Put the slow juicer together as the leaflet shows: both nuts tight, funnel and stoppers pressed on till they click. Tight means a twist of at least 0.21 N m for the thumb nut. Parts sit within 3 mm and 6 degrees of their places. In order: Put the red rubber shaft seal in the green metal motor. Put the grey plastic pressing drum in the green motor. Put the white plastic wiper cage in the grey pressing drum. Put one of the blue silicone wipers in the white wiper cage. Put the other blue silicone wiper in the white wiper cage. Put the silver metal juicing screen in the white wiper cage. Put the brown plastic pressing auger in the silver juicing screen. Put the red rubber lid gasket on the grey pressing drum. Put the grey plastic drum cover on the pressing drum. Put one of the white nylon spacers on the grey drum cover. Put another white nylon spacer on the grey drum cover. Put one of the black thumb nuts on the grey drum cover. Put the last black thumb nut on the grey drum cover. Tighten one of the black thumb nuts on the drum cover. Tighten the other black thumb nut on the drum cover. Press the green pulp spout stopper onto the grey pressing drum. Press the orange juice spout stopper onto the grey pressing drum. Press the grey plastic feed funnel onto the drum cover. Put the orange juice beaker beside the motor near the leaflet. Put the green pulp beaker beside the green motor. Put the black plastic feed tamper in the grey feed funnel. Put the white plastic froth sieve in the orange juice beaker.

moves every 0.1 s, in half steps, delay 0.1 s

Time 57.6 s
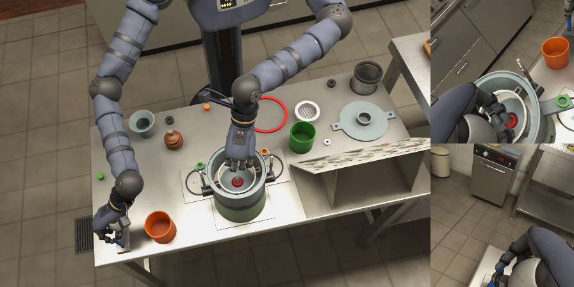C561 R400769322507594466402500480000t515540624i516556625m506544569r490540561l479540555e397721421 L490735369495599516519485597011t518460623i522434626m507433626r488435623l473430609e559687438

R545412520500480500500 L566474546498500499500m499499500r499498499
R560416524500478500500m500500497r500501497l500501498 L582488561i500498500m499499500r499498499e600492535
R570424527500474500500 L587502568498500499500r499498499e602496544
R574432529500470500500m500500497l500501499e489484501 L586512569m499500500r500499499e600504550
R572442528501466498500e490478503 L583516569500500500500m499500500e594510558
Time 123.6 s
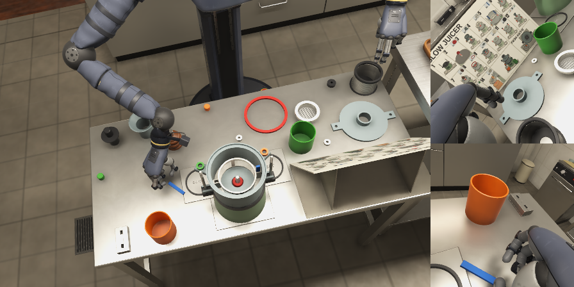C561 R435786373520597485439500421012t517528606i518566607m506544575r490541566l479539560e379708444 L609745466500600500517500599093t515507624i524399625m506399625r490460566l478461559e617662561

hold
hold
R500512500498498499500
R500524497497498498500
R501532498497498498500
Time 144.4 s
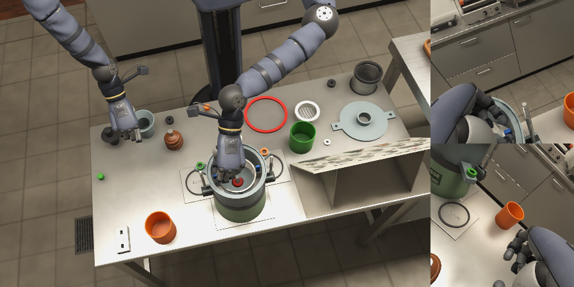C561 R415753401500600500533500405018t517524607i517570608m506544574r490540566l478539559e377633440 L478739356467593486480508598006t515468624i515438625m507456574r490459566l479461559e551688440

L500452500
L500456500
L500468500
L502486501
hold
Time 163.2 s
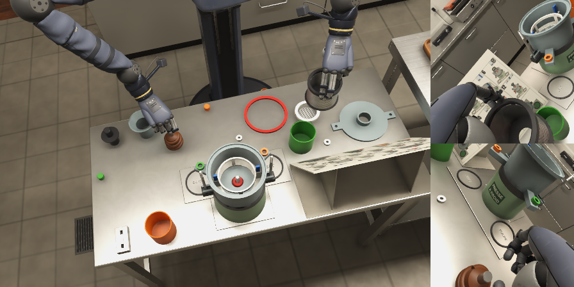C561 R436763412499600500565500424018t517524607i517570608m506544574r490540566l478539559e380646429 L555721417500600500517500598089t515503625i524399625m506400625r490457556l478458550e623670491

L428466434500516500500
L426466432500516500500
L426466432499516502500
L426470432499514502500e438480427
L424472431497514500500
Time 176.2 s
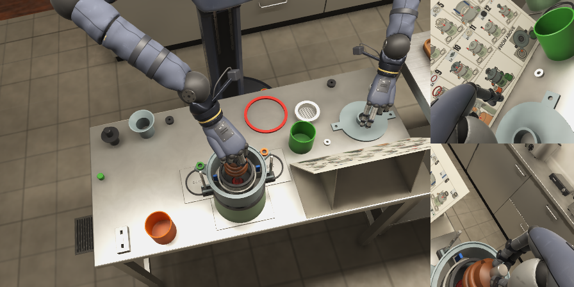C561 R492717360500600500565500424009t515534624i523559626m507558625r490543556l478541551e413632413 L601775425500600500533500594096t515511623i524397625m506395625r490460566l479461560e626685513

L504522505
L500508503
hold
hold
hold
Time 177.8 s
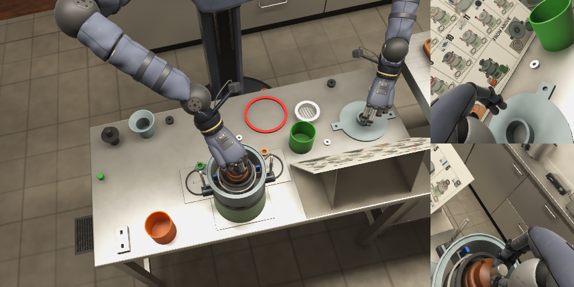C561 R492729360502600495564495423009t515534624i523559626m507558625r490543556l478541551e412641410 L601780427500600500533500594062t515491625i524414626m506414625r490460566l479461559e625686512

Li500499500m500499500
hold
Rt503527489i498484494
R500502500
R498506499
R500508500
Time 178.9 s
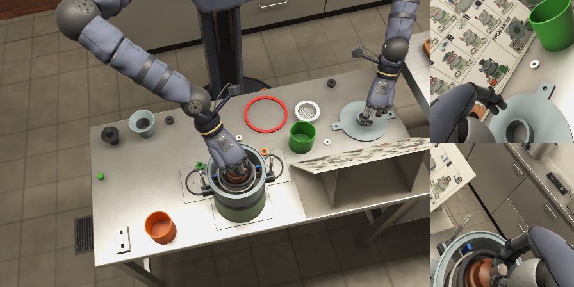C561 R492732360502600495564495423009t515535624i524559626m507558625r490543556l478541551e412643409 L601780427500600500533500594064t515492625i524414626m506414625r490460566l478461560e625686512

R500508500
R500508500
R499508502e504500498
R499508502e508496499
R500508500e508496499
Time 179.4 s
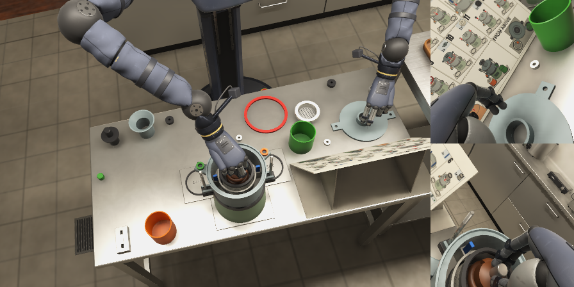C561 R492735360502600495564495423009t515535624i524559626m507558625r490543556l478541551e413644408 L601780427500600500533500594064t515492625i524414626m506414625r490460566l478461560e625686512

R500508500e507500498
R500508500e507498498
R499508502e508496499
R499508502e508498499
R500506500e506498499
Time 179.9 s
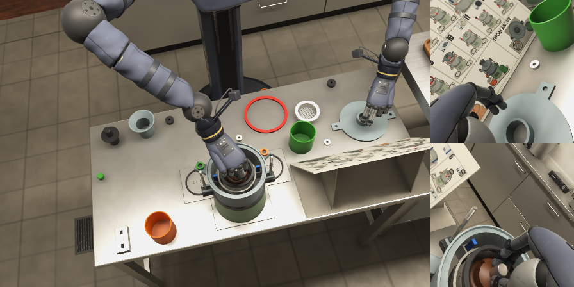C561 R492737360502600495564495423009t515535624i524559626m507558625r490543556l478541551e415644408 L601780427500600500533500594064t515492625i524414626m506414625r490460566l478461560e625686512

Re504500498
R500504500
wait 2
R500500500
hold
R501500498
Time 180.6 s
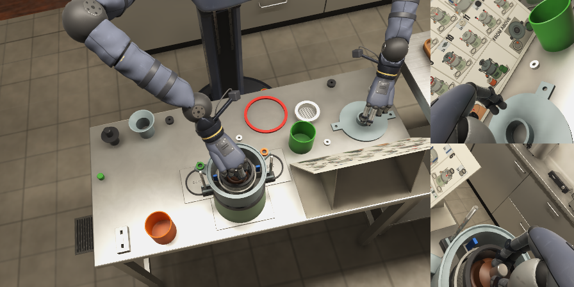C561 R492738360502600495564495423009t515535624i524558626m507558625r490543556l478541551e416643408 L601780427500600500533500594064t515492625i524414626m506414625r490460566l478461560e625686512

hold
R500498500
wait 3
R500500500t502519493i498489496m499491496
Rt500506498i499497499m500497499
Rt500499500i500501500m500501500
Rt500498500i499502500m500502500
Rt500497500i500503500m500504500
Rt500496500i500505500m500505500
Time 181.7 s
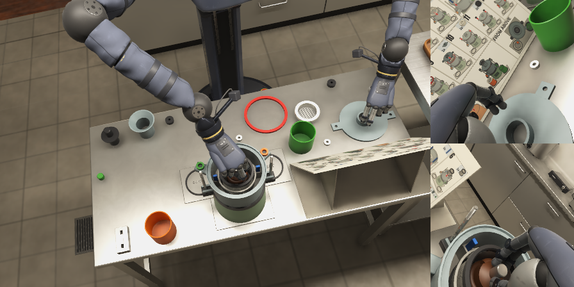C561 R492738360502600495564495423013t515532624i524560626m507559625r490543556l478541551e416643408 L601780427500600500533500594064t515492625i524414626m506414625r490460566l478461560e625686512

Rt500494500i500507499m500507500r500499502l501498503
Rt500496500i499505499m500504500r500498506l500498505
Rt500499500i499502500r500499504l500499504
Rr500497504l500499502
R499496502i500499500r500498504l500500502
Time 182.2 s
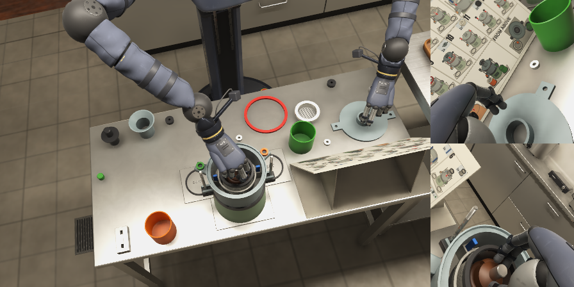C561 R492738360502600495564495423025t515527624i524567625m507566625r490541560l478540555e416643408 L601780427500600500533500594064t515492625i524414626m506414625r490460566l478461560e625686512

R499476502
R500456500l501500502
R500444500r500501502l501500502e496464515
R502446501e486476515
R500468500l500500502
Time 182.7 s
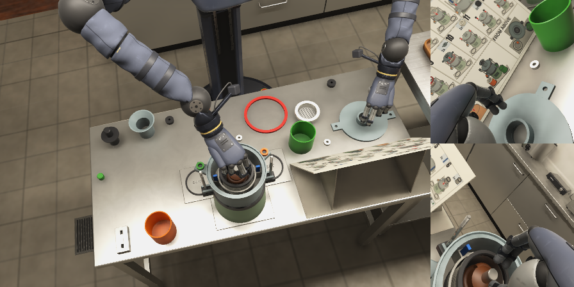C561 R492730360502600495564495423024t515527624i524566625m507566625r490539565l479539558e416637410 L601780427500600500533500594064t515492625i524414626m506414625r490460566l478461560e625686512

hold
hold
hold
Ri500501500
Rt500495501i500507502m499496497
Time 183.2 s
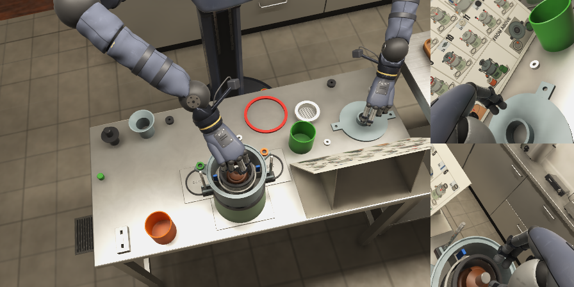C561 R492726359502600495564495423024t515527624i524566625m507566625r490540566l478539559e414635411 L601780427500600500533500594064t515492625i524414626m506414625r490460566l478461560e625686512

Rt499483502i497520502m498483484
Rt500469500i497531500m499479468
Rt500467498i494531497m501484459
Rt501476497i494521496m501493469
Ri495509497
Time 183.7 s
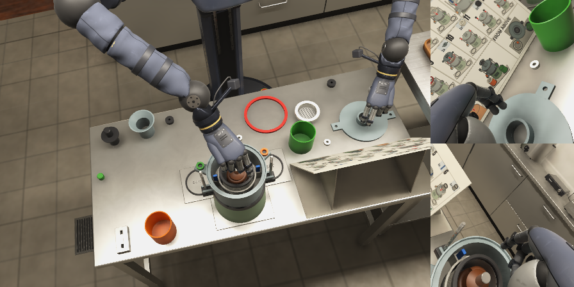C561 R492726360502600495564495423062t515495625i519601626m506544587r490540566l478539559e414635411 L601780427500600500533500594064t515492625i524414626m506414625r490460566l478461560e625686512

Rm500499494
Rm500501496
hold
hold
hold
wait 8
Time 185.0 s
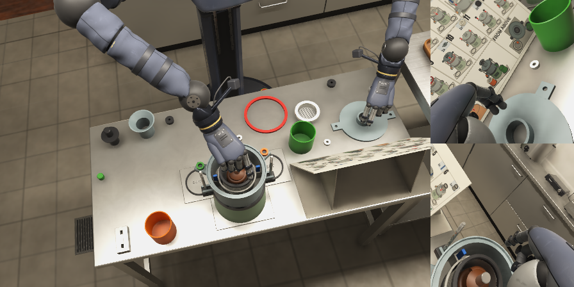C561 R492726360502600495564495423071t516488623i515606624m506544575r490540566l478539559e414635411 L601780427500600500533500594064t515492625i524414626m506414625r490460566l478461560e625686512

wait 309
R484494508500498500500t500506501i500494501
R464490517500496500500t500515501i500484500
R438492528501494498500t500515500i500483497
R418500537501492498500t500512495i500485490
R407506544502490501500t499510489i500487484
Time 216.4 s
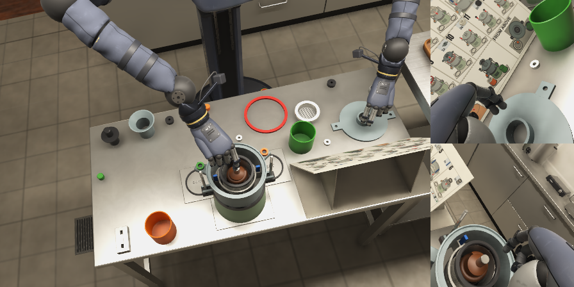C561 R482724364503600496566495425048t516503624i515588622m506544575r490540566l478539559e406634415 L602780427500600500533500594064t515492625i524414626m506414625r490460566l478461560e625686512

R408514550502490501500t500511484i501489487
R413520554502490501500t500510487i501490493
R415524558502488501500t501512492i501490498
R421528563502488501500t501510497i501495500
R427534568503490502500t502510499i501495500
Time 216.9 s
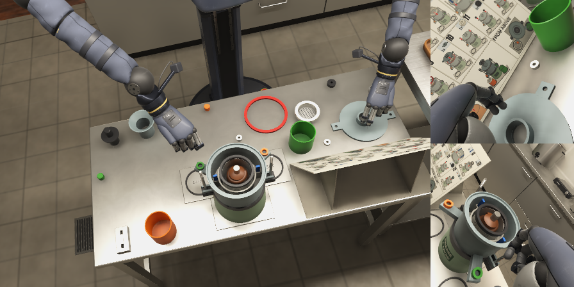C561 R457729379503600496574495432022t516520607i517570608m506544575r490540566l478539559e383637430 L601780427500600500533500594064t515492625i524414626m506414625r490460566l478461560e625686512

R435542574503490502500t500501500i500499500
R447546578502490501500t500501499i501494498m500500498r500500498l501500499
R468552584502490501500i500497500m500499500r500500501l501500500
R487554589502490504500t500503500r500500501
R510554589502490504500t500502500i500498500m500500501r500500501
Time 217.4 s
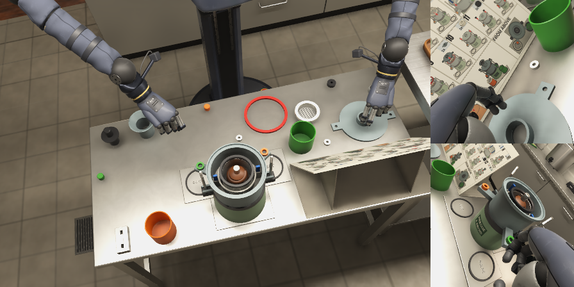C561 R444741400503600498580496440014t517525606i518565607m506543574r490540566l479539559e367648447 L601779427500600500533500594064t515492625i524414626m506414625r490460566l478461560e625686512

R532552583502490501500t501508498i501492497m500500498r500501498l500500498
R549548576502490501500t500501499i500498499m500501500r500501500l499500500
R560544572502488501500t501500501i500502501r500500501l500500501
R570542567502488501500r500500501
R577540560502490501500t500499501
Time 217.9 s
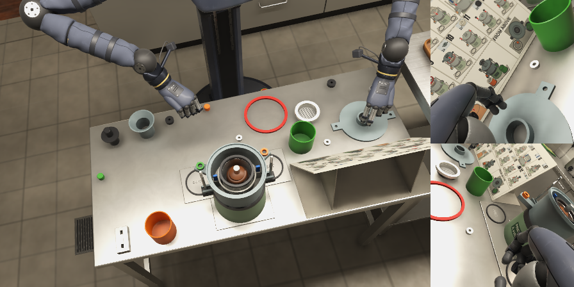C561 R456755422502600499586498448010t517529606i518564607m506544574r490540566l478539559e362676455 L601780427500600500533500594064t515492625i524414626m506414625r490460566l478461560e625686512

R582538554502490501500
R588536550500490500500
R588536546500490500500
R588540543500490500500
R586546539502490501500
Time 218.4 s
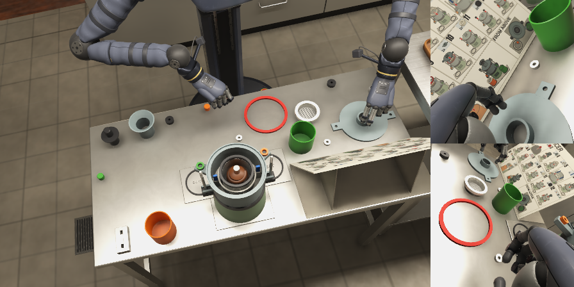C561 R480765436501600500590499456011t517528606i518565608m506544574r490541566l479539560e376717462 L601780427500600500533500594064t515492625i524414626m506414625r490460566l478461560e625686512

R583552537502490501500
R574562529500490500500
R558568523500490500500
R535562514500492500500
R515548507
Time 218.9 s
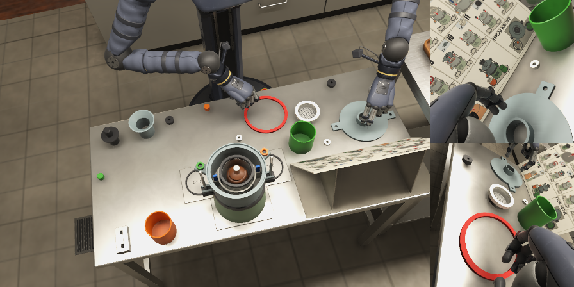C561 R499782444500600500594501465011t517528606i518565608m506544574r490541566l479539560e397737466 L602780427500600500533500594064t515492625i524414626m506414625r490460566l478461560e625686512

R503526502500498500500
hold
hold
R498514499500500497500
R498528499
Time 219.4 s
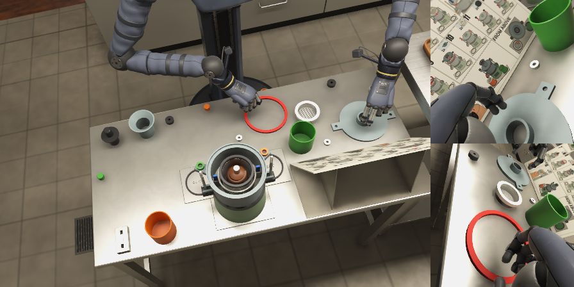C561 R500787444500600500594500467011t517528606i518565608m506544574r490541566l479539560e399738467 L601780427500600500533500594064t515492625i524414626m506414625r490460566l478461560e625686512

R498536499
R500536500
R500534500
R500528500
R500516500
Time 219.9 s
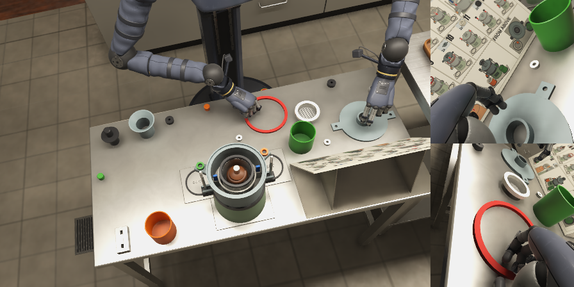C561 R500796444500600500594500467011t517528606i518565608m506544574r490541566l479539560e399739468 L601780427500600500533500594064t515492625i524414626m506414625r490460566l478461560e625686512

hold
Ri499501501
hold
Rt500504501i500497501
R497506500i500496501
hold
Rt500503500i500496500
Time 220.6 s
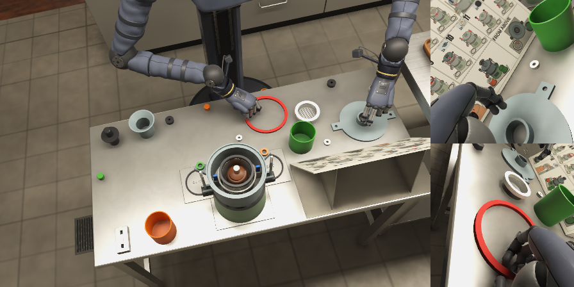C561 R501797444501600500594499467008t517531606i518563607m506544574r490541566l479539560e400739469 L601780427500600500533500594064t515492625i524414626m506414625r490460566l478461560e625686512

Ri500495500
Rt500502500
Rt500502501i500496501
Rt500503500i500496501
Ri500496501
Rt501500499i500499499
Rt501505497i501494497m500500498r500500498l500500498
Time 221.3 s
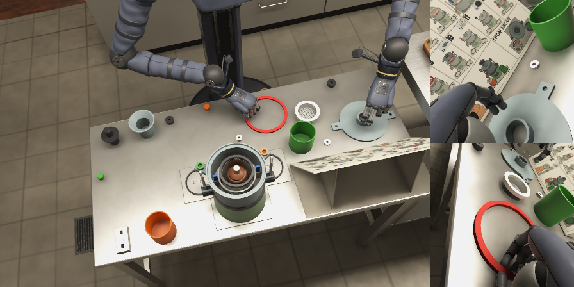C561 R501797444501600500594499467000t517535607i519556608m506544574r490541566l479539560e400739469 L601780427500600500533500594064t515492625i524414626m506414625r490460566l478461560e625686512

Rt502511494i502490494m500500497r500500497
R496504502t501512494i502489494m500500497l501500497
R496496502t502513493i503488493m500500497r500500497l501501497
R497484500m500500497r500500497
R498468499t501513493i501488493m500500497r500500497l500500498
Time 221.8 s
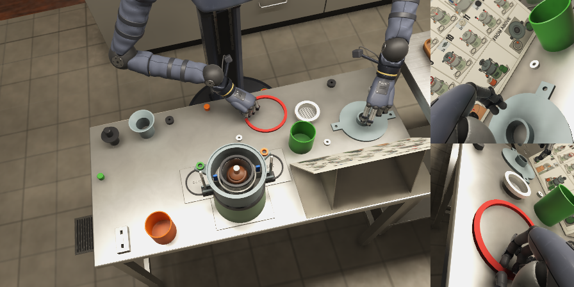C561 R500796444501600500594499467000t517536606i519556607m506544570r490541562l479540556e399739469 L601780427500600500533500594064t515492625i524414626m506414625r490460566l478461560e625686512

R498456499m500500497r500500497l500500498
R500438497
R501418493i502487492m500500497r500501497l500501498
R499404489500502500500
R495400484m500500497l500501498
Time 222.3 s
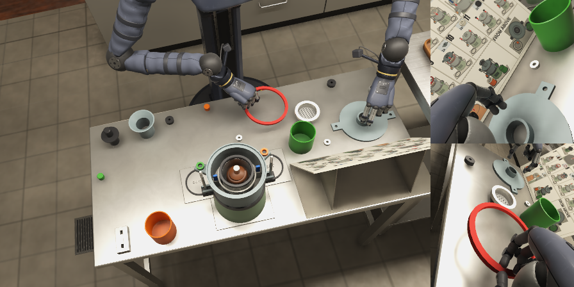C561 R500779443501600500594499466000t517536606i519556608m506544566r490541558l479540553e398737466 L601779427500600500533500594064t515492625i524414626m506414625r490460566l478461560e625686512

R493400477500504500500m500501498r499501498l500501498e506488454
R492402468500506500500e512486449
R491404460502508501500
R490408454502508501500
R488412447500512500500
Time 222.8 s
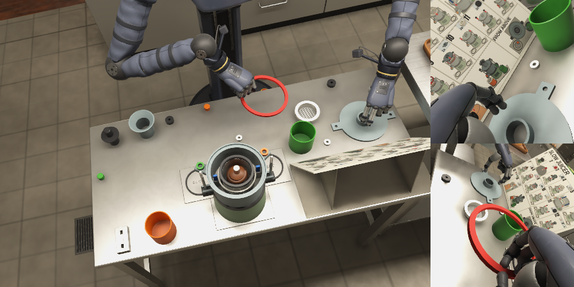C561 R498752434501600500592499461000t516536606i518556608m506545563r490542556l478542551e400734454 L601779427500600500533500594064t515492625i524414626m506414625r490460566l478461560e625686512

R484418439500516500500
R483424434500520500500
R482428428502524501500
R480434421502528501500
R480442418500532500500
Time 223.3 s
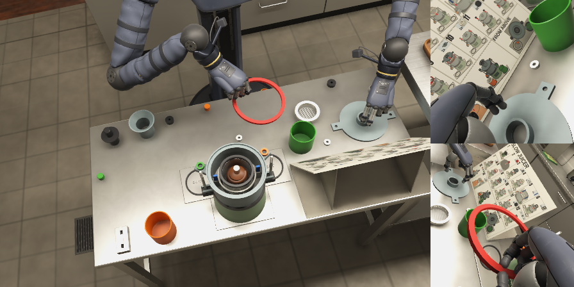C561 R493731417501600500584500445000t516536606i518556608m506545563r490542556l478542551e406728438 L601780427500600500533500594064t515492625i524414626m506414625r490460566l478461560e625686512

R479450416500534500500
R478456412499536502500
R476464408499534502500
R477472406500528500500
R476488408500522500500
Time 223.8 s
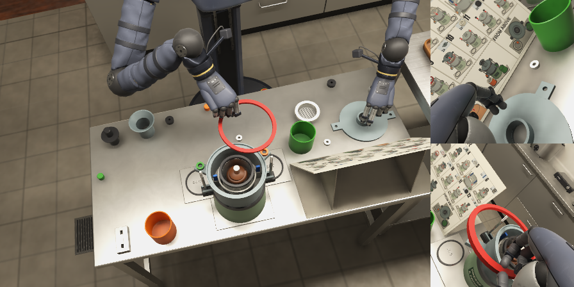C561 R486719392500600501562500422000t516536606i518556608m506545563r490542556l478542551e410721427 L601780427500600500533500594064t515492625i524414626m506414625r490460566l478461560e625686512

R478504414498518499500
R482526435497512500500
R489544459499508502500
R495550481
R498544496
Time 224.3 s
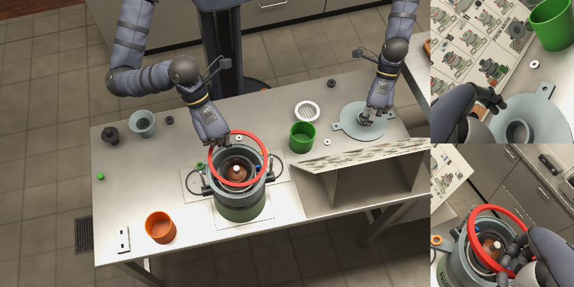C561 R482724374500600501552501414000t516536606i518556608m506545563r490542556l478542551e410719426 L601780427500600500533500594064t515492625i524414626m506414625r490460566l478461560e625686512

R498524499
hold
R500500500498500499500
hold
hold
